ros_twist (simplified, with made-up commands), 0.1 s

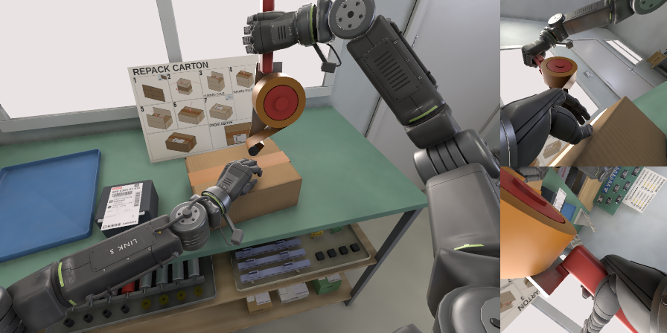R 622 -272 1204, 96 8 -27, -9 99 -6, 18, tips -14 -5 98, 16 25 74, 5 26 67, -7 23 66, -16 25 65. L 498 -228 939, 40 -68 -61, -31 53 -79, 7, tips 13 -32 103, 18 -52 105, 4 -53 106, -11 -53 102, -23 -55 92. Base. Head -26 41. Camera 128 -37 1345, 68 -32 -66, -43 -90 0

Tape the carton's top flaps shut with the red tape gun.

right_twist: {linear: {x: 0.009, y: 0.034, z: -0.041}, angular: {x: 0.12, y: 0.14, z: -0.06}}
right_gripper: {position: 0.016}
right_thumb: {thumb_x: 0.000, thumb_y: 0.000, thumb_z: 0.000}
right_index: {index_x: 0.000, index_y: 0.000, index_z: 0.000}
right_middle: {middle_x: 0.000, middle_y: 0.000, middle_z: 0.000}
right_ring: {ring_x: 0.000, ring_y: 0.000, ring_z: 0.000}
right_little: {little_x: 0.000, little_y: 0.000, little_z: 0.000}
left_twist: {linear: {x: 0.000, y: 0.000, z: 0.000}, angular: {x: 0.00, y: 0.00, z: 0.00}}
left_gripper: {position: 0.040}
left_thumb: {thumb_x: 0.000, thumb_y: 0.021, thumb_z: -0.010}
left_index: {index_x: 0.000, index_y: 0.000, index_z: 0.000}
left_middle: {middle_x: 0.000, middle_y: 0.000, middle_z: 0.000}
left_ring: {ring_x: 0.000, ring_y: 0.000, ring_z: 0.000}
left_little: {little_x: 0.000, little_y: 0.000, little_z: 0.000}
cmd_vel: {linear: {x: 0.000, y: 0.000}, angular: {z: 0.00}}
head: {pan: 0.00, tilt: 0.00}
